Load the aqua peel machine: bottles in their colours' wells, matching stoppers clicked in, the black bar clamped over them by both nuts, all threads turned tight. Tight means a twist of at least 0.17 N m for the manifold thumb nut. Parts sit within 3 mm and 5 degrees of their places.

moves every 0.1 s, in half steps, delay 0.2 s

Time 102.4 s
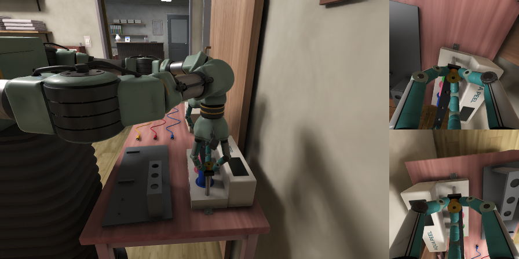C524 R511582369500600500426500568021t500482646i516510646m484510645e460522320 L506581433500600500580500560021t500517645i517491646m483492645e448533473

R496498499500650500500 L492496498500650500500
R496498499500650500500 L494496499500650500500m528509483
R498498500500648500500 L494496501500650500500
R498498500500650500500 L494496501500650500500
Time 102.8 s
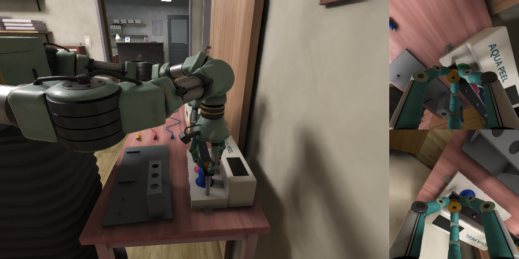C524 R511582369500600500500500600021t500482646i517510646m484510645e460526320 L506581433500600500598500482021t500517645i518491646m484492645e448538471

R498498500500650500500 L494496501500650500500
R498498500500648500500t500512494i485491491m512490493 L496496501500648500500t500483491i476512485m524508486
R498498500498630500500t500505498i493496497m505496498e498528516 L496496501500630500500t500493497i489505495m511504495
R498498500498606500500t500500499i500501500m500501500 L496496501500606500500t500501500i500500501m499500500
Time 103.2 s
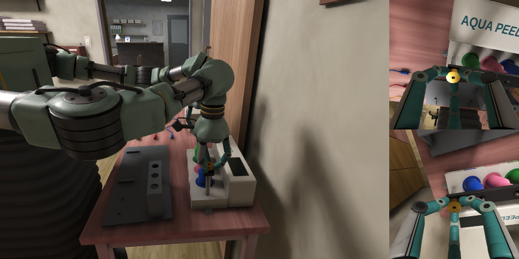C524 R511582369500600500573500568022t500481647i517509646m484510645e459530321 L506581433500600500554500416021t500517645i518491646m484491645e448542468

R496498499498552500500t500499500i501501500m498501500 L496496501500552500500t500502500i501500500m499499500
R496498501500494500500t500498500i502502500m497501500 L496498501500494500500t500502500i503499500m498498500
R496498501500430500500t500497500i503502500m496502500 L496498501500432500500t500503499i503499499m498498499
R498498502500386500500t500495500i504502500m495502501 L496498501500388500500m498498500
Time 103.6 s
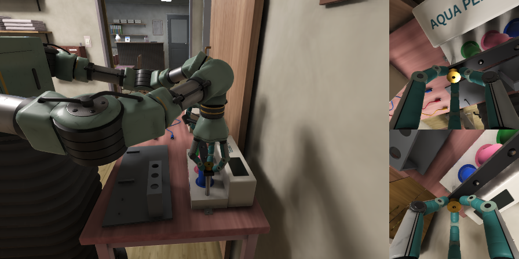C524 R511582369500600500594500534027t500479647i519511647m482511646e459532322 L506581433500600500516500401026t500520646i520490646m481491646e447544467

R498496500500360500500m497501501 L496496499500362500500m499499500e502478509
R498496500500348500500 L496494499500352500500t500502501m499499501
R496496499502344500500m499500500 L496496499500350500500t500502501i500499501m499499501
R496496499502344500500 L498496502502348500500t500502501i501498501m498498501
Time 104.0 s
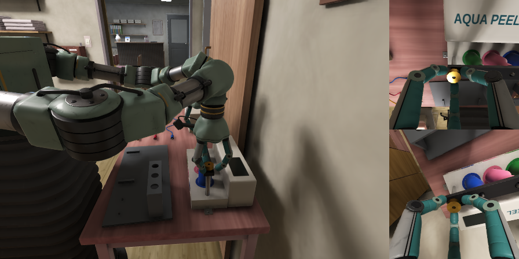C524 R511582369500600499552501585035t500474647i522513647m478513647e459528321 L506582433500600500574500432031t500523645i522489646m480489645e448541469

R496496499502344500500 L498496500500348500500t500502501
R498496500500344500500 L498496500500346500500
R498496500500342500500 L498496502500346500500
R498496500500342500500e502484509 L496496501500346500500
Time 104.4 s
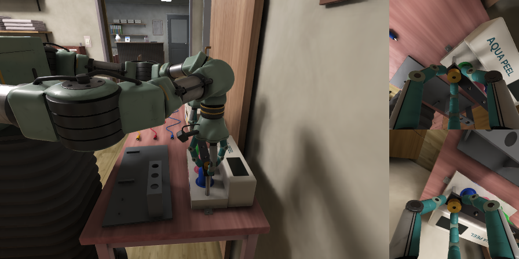C524 R511582369500600500470500595036t500474647i523513647m478513646e460524320 L506581433500600500600500509035t500525647i522488646m478488646e448535472

R496496501500342500500 L496498501500348500500
R496496499500344500500 L498496500500348500500
R496496499500344500500 L498496500500348500500
R498494500500344500500 L498496500500346500500
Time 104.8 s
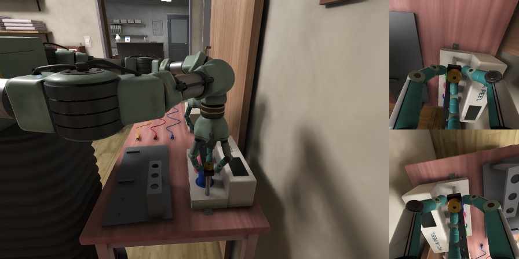C524 R511582369500600500408500538036t500474647i523513647m478513646e460521320 L506582433500600500559500580035t500526647i523487646m478487646e448530474

R496496499500344500500 L498496502500346500500
R496496499500342500500 L498498502500346500500
R496496499502342500500 L498496502500348500500
R496496499502342500500 L498498500500348500500
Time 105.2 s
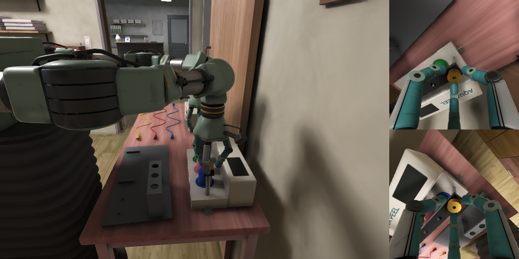C524 R511581369500600499411500455036t500474647i523513647m478513646e460517321 L506581433500600500479500598035t500526647i523487646m478487646e448525475

R498496500502344500500 L496496499500348500500
R498496500500344500500 L496496499500346500500
R498498500500344500500 L496496499500346500500
R496498501500344500500 L498496500500346500500
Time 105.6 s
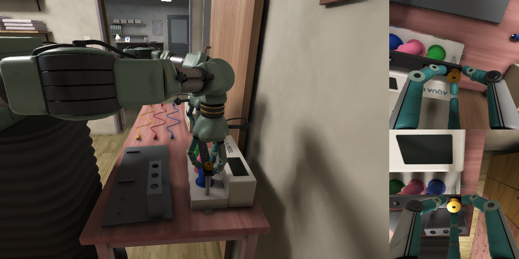C524 R511581369500600500476500403036t500474647i523513647m478513646e459514321 L506581433500600500413500550035t500526647i523487646m478487646e448520475

R496498499500342500500 L498498502500348500500
R496496499500342500500 L498496502500348500500
R496498499500342500500 L498496502500348500500
R498496500500344500500t500503500i498499500m502499500 L496496499500346500500
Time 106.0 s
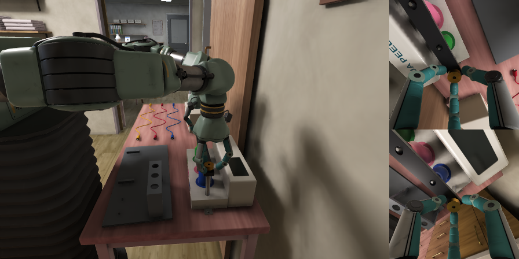C524 R511581369500600500558500419036t500474647i523513647m478513646e459511321 L506581433500600500405500469035t500526647i523487646m478487646e448514474

R498496502500362500500t500506500i495498500m504498500e502502511 L498496500500346500500
R498496500500388500500 L496498499500346500500
R496498499500428500500t500505500i495498500m504498500 L496496499500348500500
R496498499500462500500t500501500i498499500m502499500 L496498501500350500500t500497500i498501500m502501500
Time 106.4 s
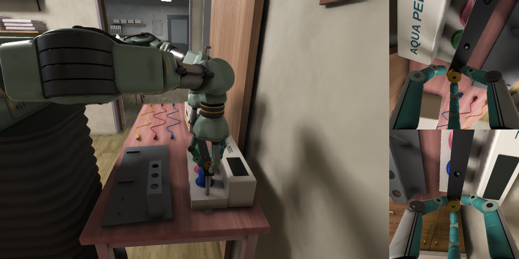C524 R511581370500600500599500484028t500478647i519511647m481511646e459510322 L506581433500600500461500408035t500526647i523487646m478487646e448508472

R496498499t500506497i494496497m506497497 L496498499500370500500t500495500i496502500m504502500e502458466
R498498500500496500500t500512494i487492492m513492493 L496498499500394500500t500495500i496502500e500436445
Rt500517491i481488488m519489489 L498496500502428500500t500495500i496502500m504502500e498434434
Rt500519490i478487486m522487486 L500494502502458498500i496502500m504502500
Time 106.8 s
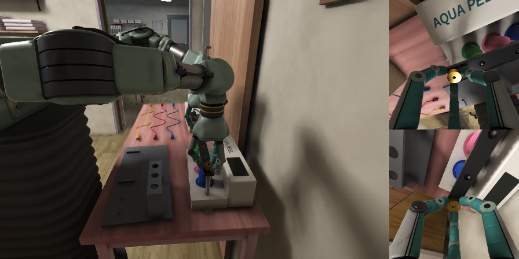C524 R511581370500600500600500501023t500480646i516510646m483510646e459510322 L506582433499600499534500406028t500521647i520489647m481489646e448501468

Rt500522489i476485484m524486484 Lt500492497i490506496m509505496
Rt500522488i475485483m525486483 Lt500487493i483510490m516510491
Lt500487493m516510490
Lt500489494i487507492m514508492
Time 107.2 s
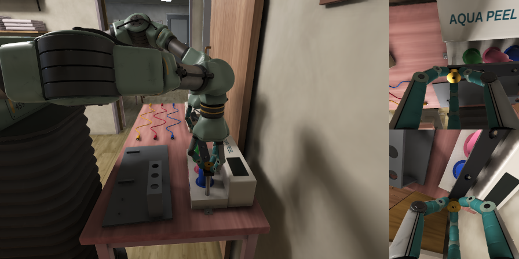C524 R511581370500600500600500501021t500481646i515509645m484509645e459510322 L506582433500600500551500414022t500519646i517491646m483490646e447494462

R496496499500504500500 L496494501500504500500i486507493m515508492
R496496499500524500500 L496494501500524500500t500485493i483509490m518510489e504522511
R496496499500550500500 L496496501500550500500t500483491i480511487m521512486e507540524
R498496500500590498500 L498496502500586500500t500482491i479512487m522513486
R498496500500620498500 L498496502498616500500t500482490i478513486
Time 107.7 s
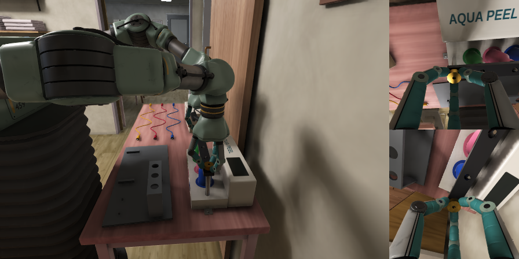C524 R511581369500600500600500495021t500481646i516509645m485510645e459511322 L506582433500600500546500411021t500518646i516491646m483491646e447496464

R498496500500642498500 L498494502500636500500t500481490i477513486m524513485
R498496500500652500500 L498494502500646500500t500480489i477514485m525513484
R498496500500656500500 L498494502500648500500
R498496500500656500500 L498496502500650500500
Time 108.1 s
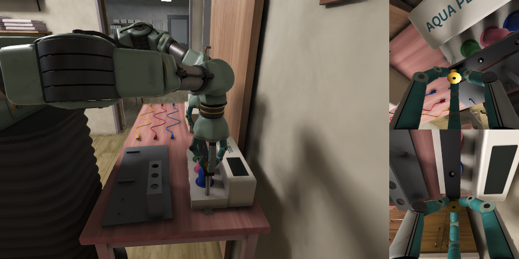C524 R511581369500600500577500437021t500481646i516509645m485510645e459512321 L506582433500600500486500401021t500518646i516491645m483491645e448503469

R498496500500656498500 L498496502500650500500
R498496500500656498500 L498494502500650500500
R498496500500656500500m524484483e503526505 L498494502500648500500
R498496500500656500500 L498494502500648500500
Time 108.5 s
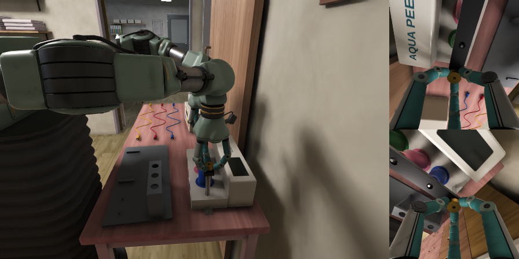C524 R511582369500600500503500400021t500481646i516509645m485510645e459514321 L506582433500600500418500443021t500518646i516491645m484491645e448509472

R498496500500656500500 L498496502498648500500
R498496500498656500500 L498496502498650500500
R498496500500656500500 L498496502500650500500
R498496500500656500500 L498494500500650500500
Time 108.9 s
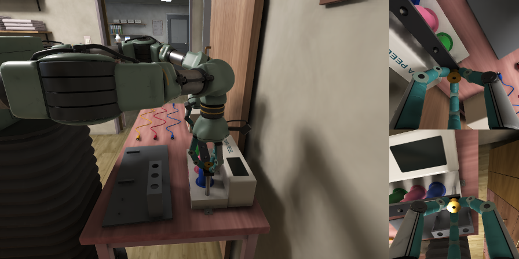C524 R511582369500600500426500432021t500482646i515509645m484509645e460517320 L506582433500600500402500521020t500518646i516491645m484491645e448515474

R498496500500656500500 L498496500500650500500
R498496500500656500500 L498496500500650500500
R498496500498656500500 L498496500500650500500
R498496500498656500500 L498496500500648498500
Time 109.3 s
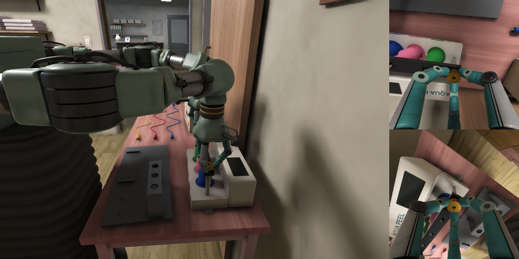C524 R511582369500600500401500511021t500482646i516510645m484510645e460520320 L506582433499600500449500586020t500518646i517491646m484491645e448521475

R498496500500656500500 L498496500500648498500
R498496500500656500500e500530510 L496496499500650500500
R498496500500656500500 L496496499500650500500e503524488
R498496500500656500500 L496496499500650500500
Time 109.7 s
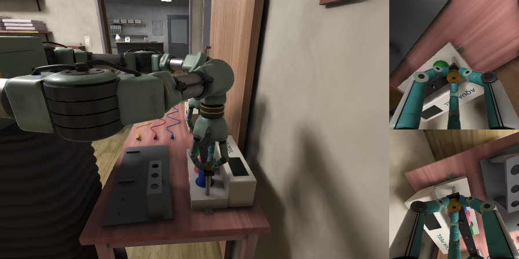C524 R511582370500600500443500582021t500482646i516509645m485510645e460523320 L506582433500600500528500596020t500518645i517491646m484490645e448527474

R498496500500656500500 L496494499500650500500
R498496500500656500500 L496496499500650500500
R498496500500656500500 L498496500500650500500
R498496500500652500500t500517492i480489488m518488488 L496496501500650500500
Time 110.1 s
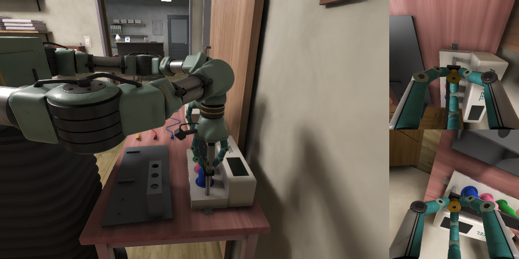C524 R511582370500600500525500597021t500481646i516509645m485509645e459527320 L506582433500600500589500545020t500518645i516491646m484491645e448530473

R496496499498632500500t500506498i493496497m507496497 L496496501500650500500
R496496499498600500500t500499500i501500500m499500500 L496496501500646500500t500485493i482511489m519511489
R496498499500542500500t500498500i501501500m498501500 L498496502500626500500t500495498i493504497m507504497
R496498501500482500500t500497500i501502500m497501500 L498496502500596500500t500501500i501500500m500499500
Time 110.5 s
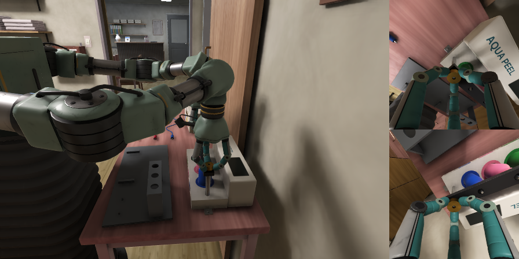C524 R511582369500600500587500550022t500480646i517509646m485510645e459531321 L506582433500600500594500465020t500518645i516491646m484491645e448535472

R496498501500422500500i501502500m497501500 L498496502500538500500t500502500i502499500m499499500
R498496500500380500500 L496496499500482500500t500502500i503499500m499498500
R498496500500356500500t500499500i502501500 L496496499500422498500t500503499i503498500m498498499
R498496500500346500500t500498500i502501500m498501501 L496496499500380498500
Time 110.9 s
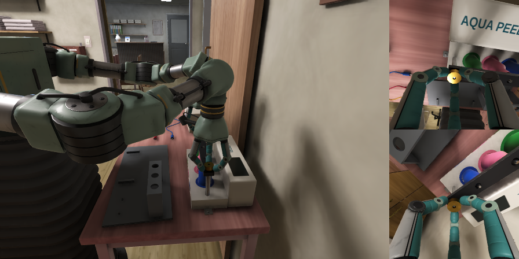C524 R511582369500600500582500557028t500477646i519511646m482512645e459529321 L506582434499600500567501426026t500521646i518490646m481490646e448537471

R496498499500344500500t500498500i502501500m497501501e501484504 L496496499500356498500i502499500m499499500
R496496499500344500500t500498500 L496496499498346500500t500502501i502499501m499499501
R496496499502344500500 L496496499498344500500t500502501m498499501
R498498500500344500500 L498496500500344500500i502499500
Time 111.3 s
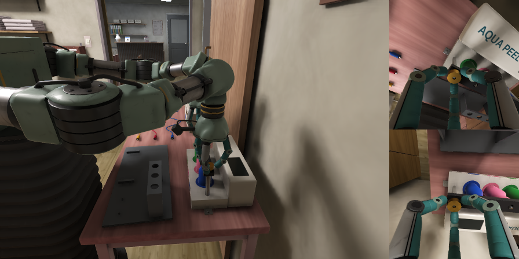C524 R511581369500600500513500599033t500475646i521512646m479513646e460526320 L506582433500600501598500478031t500523645i520488646m479488646e448533473

R498496500500344500500i501501500 L498498502500344500500
R498496500500344500500 L498496502500342500500
R496496499500342500500m499500500 L496496501500342500500t500501500
R496496499500342500500 L496496499500342500500
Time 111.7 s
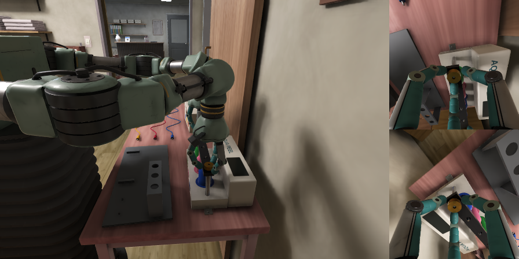C524 R511582369500600500433500575035t500474646i522513646m478513646e460522320 L506582433500600500580500560034t500525646i522487646m478488646e448528474

R496496499500342500500 L496496499500344500500
R496496499500344500500 L496496499500344500500
R496496499500344500500 L498494500500344500500
R498496500500344500500 L498496500500344500500
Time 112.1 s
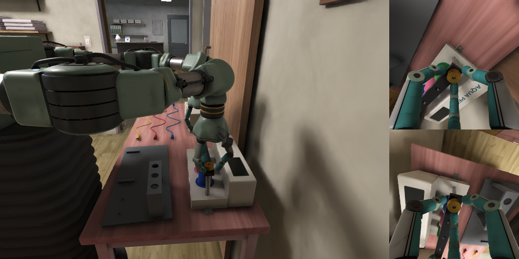C524 R511581369500600500400500498036t500474646i523513646m478513646e460518320 L506582433500600500506500600035t500526646i522487646m478488646e448522475

R498496500500344500500 L498496500500342500500e503462486
R496498499500342500500 L496496499500342500500
R496498499500342500500 L496496501500342500500
R496496499500342500500 L496496501500344500500
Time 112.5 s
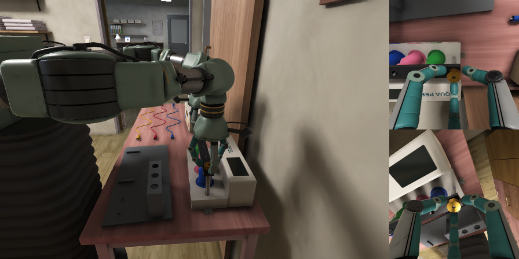C524 R511581369500600500436500423036t500474646i523513646m477513646e459515321 L506582433500600500428500570035t500526646i522487646m478488646e448516474

R498496500500344500500 L498496502500344500500
R498496500500344500500 L498496500500344500500
R498496502500344500500 L498496500500344500500
R496498499500342500500e504500511 L498496500500344500500
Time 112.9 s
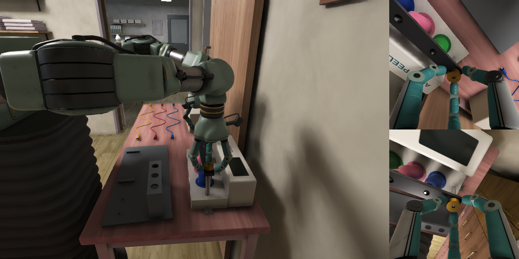C524 R511581369500600500518500402036t500474646i523513646m477513646e459512321 L506581433500600500400500491035t500526646i522487646m478488646e448510473

R496498499500342500500 L496498499500344500500
R496498499500346500500t500504500i497498500m503498500 L496496501500342500500e502464472
R496498499500368500500t500505500m504498500 L496496501500342500500
R496496501500394500500t500505500i497498500m504498500 L498496502500348500500t500497500i497502500m503502500
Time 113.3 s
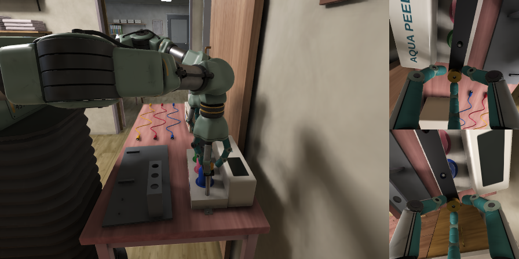C524 R511581369500600500586500449036t500475646i523513646m478513646e459511321 L506581433500600500442500419035t500526646i522487646m478488646e448504470

R496496499500434500500t500505500i497498500m504498500 L498496500500368500500t500496500m504502500e503488478
Rt500499500i497498500m504498500 L498498500502396500500i497502500m504502500
R498498500t500499499i497498500 L496498499502434500500t500496500i496502500m504502500
Rt500506498i496498498m505497498 Lt500496500m504502500
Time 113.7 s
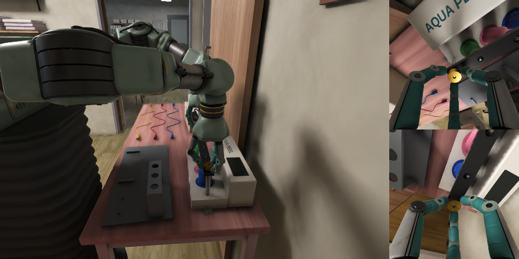C524 R511581369500600500600500503026t500480647i519511646m482510647e459510321 L506581433500600500519500402029t500523646i520488646m481489646e447499467

Rt500515494i485492492m515491491 L498496500500488498500i497502500m500500501
Rt500523489i476486484m525486483 Lt500495498i493504497m508505496
Rt500524487i474485482m527485481 L498498502t500489494i485509491m516510490
Rt500522489i475485484m525486483 Lt500487493i483510489m519512488
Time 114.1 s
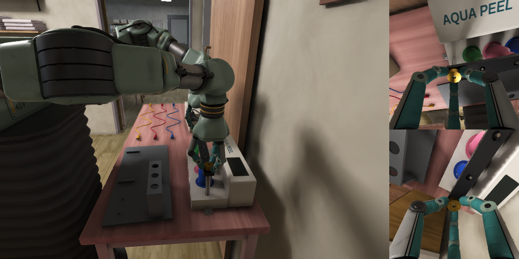C524 R511581369500600500600500506022t500481646i517510646m484509646e459510321 L506581433500600500539500408025t500520647i518490647m482489647e447499466

Rt500521489i476486485 Lt500488494i484509491m517511490
R498496500500512500500t500520489i477486485m524487484 L498496500500512500500t500486493i483509490m519512488
R498496500500534500500i477486486m523487485 L498496500500534500500i482509490m520512488
R498496500500566500500t500520490i478487486 L498496500500568500500
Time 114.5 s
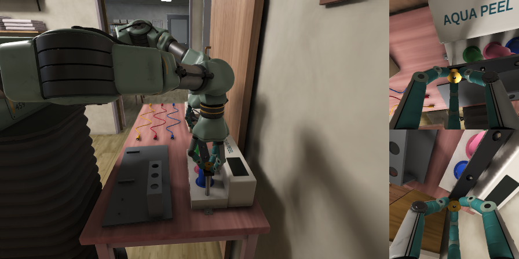C524 R511581369500600500600500505021t500482646i516510645m485509645e459510322 L506582433500600500539500408021t500519645i516491645m484490646e447499467

R498496500500602500500 L496496499500602500500
R498496500500628500500 L496496499500628500500
R498496500500644500500 L496496501500642500500
R498496500498650498500 L496496501500648500500t500486493i483511490
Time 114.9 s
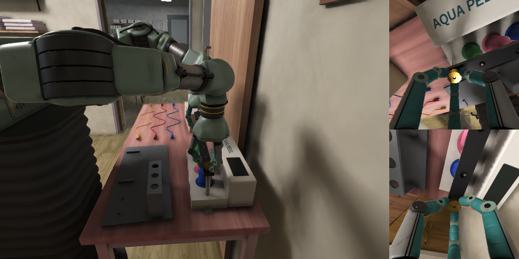C524 R510581369500600500595500469021t500482646i517509645m485509645e459511321 L506582433500600500503500400021t500519645i515490645m483491646e448502469

R498496500498650498500 L496496501500650500500
R498496500498652498500i478488487m522487486 L496496501500650500500
R500496498500650500500 L498496502500648500500t500483491i480513487m524512485
R500496498500652500500e501522504 L498496502500648500500t500481490i478514485m526514483
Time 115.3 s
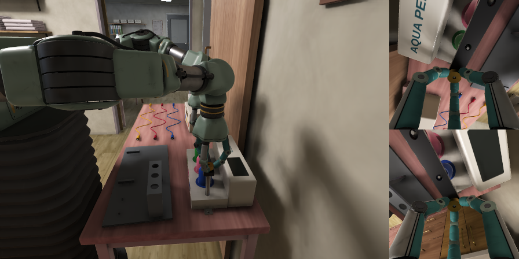C524 R510581369500600500544500410021t500482646i517509645m485509646e459512321 L506582433500600500430500429021t500519645i515490645m483491646e448509472

R500496498500652500500 L498496502500648500500t500479488i475516482m528515480
R498496498500652498500 L498496502500650500500t500484492i481512488m522512486
R498496498498652498500 L498496502500650500500t500486493i483511490m520511488
R499498496498650500500t500518491i479488488m521487487 L498496502500650500500
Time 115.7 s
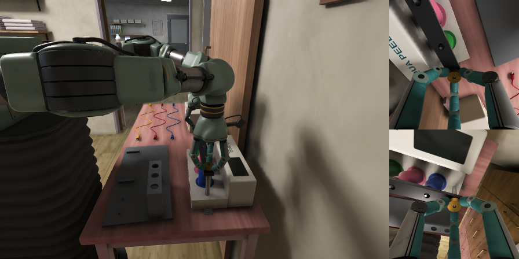C524 R510581370499600500464500407021t500482646i516510645m485510646e459515321 L506582433500600500400500503020t500519645i516491645m484491645e448515474

R498498498500650500500i479489488m521488487 L498496502500648500500t500483492i479512487m522512486
R499498496500650500500 L498496502500648500500t500481490i476513484m525514483e503530495
R497498495500652500500 L498496502500650500500t500479489i474515482m527516481
R497498497500652500500e503528505 L498496502500650498500
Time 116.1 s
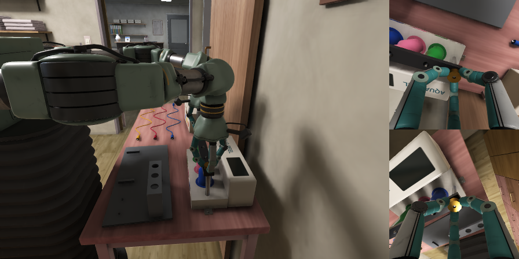C524 R511581370500600500407500462021t500482646i517510645m485510646e460517320 L506582433500600500434500575021t500519645i516491645m484491646e448521475

R497498497500652500500 L498496502500650498500
R497498497500650500500 L498496500500650498500
R497498497500650500500t500517491i480489488m520488487 L498496500500650500500
R497498497500650500500 L498496500500650500500
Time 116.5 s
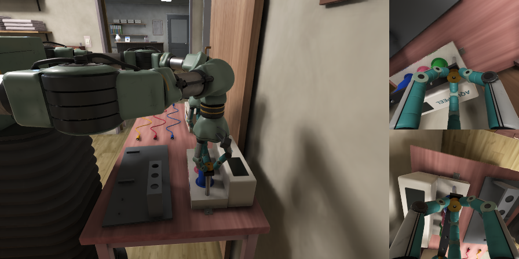C524 R511581370500600500410500543021t500482646i517510645m485510646e460521320 L506582433500600500510500599020t500518645i516490645m484490646e448525475

R496498499500650500500 L498496500500648500500
R496498499500650500500 L498496500500648498500
R496498499500648500500t500517491i479488488m521487487 L498496500500648498500
R496496499500648500500 L498496500500650498500
